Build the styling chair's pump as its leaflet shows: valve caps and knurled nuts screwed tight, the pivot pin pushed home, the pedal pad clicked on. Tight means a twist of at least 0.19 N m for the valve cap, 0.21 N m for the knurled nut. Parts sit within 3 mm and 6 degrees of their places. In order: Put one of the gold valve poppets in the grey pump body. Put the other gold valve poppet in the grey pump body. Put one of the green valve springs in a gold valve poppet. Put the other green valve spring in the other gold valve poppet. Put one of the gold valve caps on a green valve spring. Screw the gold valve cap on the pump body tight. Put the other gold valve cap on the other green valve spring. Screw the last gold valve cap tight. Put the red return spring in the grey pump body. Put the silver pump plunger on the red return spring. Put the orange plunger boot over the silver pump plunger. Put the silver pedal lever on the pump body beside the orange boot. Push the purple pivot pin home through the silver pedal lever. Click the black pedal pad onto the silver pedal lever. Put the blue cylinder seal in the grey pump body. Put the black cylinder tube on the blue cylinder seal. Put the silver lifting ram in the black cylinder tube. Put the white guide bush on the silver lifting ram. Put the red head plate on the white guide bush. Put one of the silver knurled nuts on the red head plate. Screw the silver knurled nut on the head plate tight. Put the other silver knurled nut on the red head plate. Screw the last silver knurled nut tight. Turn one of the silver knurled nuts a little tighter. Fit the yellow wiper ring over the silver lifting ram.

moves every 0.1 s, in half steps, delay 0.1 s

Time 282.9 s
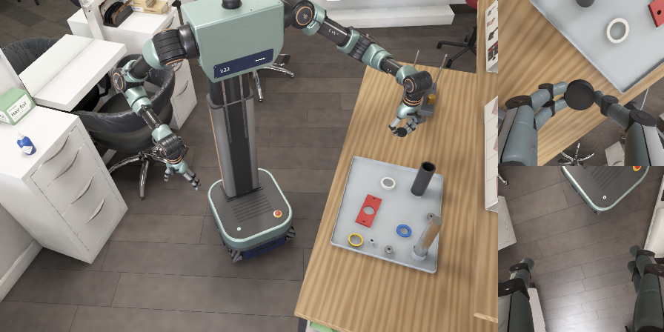C550 R416827507500600500596500472126t500425646i512574647m488574647e369732565 L640777526500600501407500463031t500524645i512475646m488476646e600729591

B501557565
B501550556
L492494498 B502541546
B501531535
B501519522
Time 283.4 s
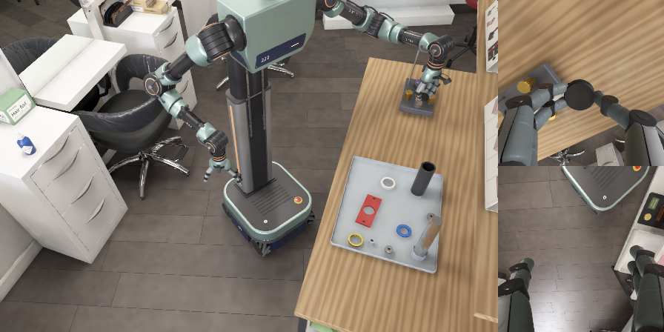C550 R458827508499600500600501493126t500425646i512574647m488574647e401732553 L672778574499600500417499444031t500524645i512475646m488476646e620729632

B500507509
hold
hold
hold
hold
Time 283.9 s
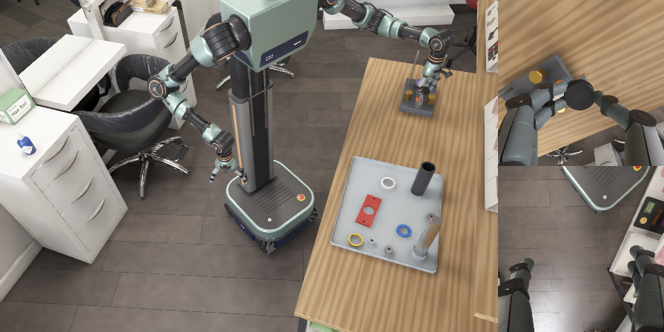C550 R461827507500600500600500496126t500425646i512574647m488574647e407732552 L673777579500600501419500442031t500524645i512475646m488476646e622729639

hold
hold
hold
hold
L496500500500512500500
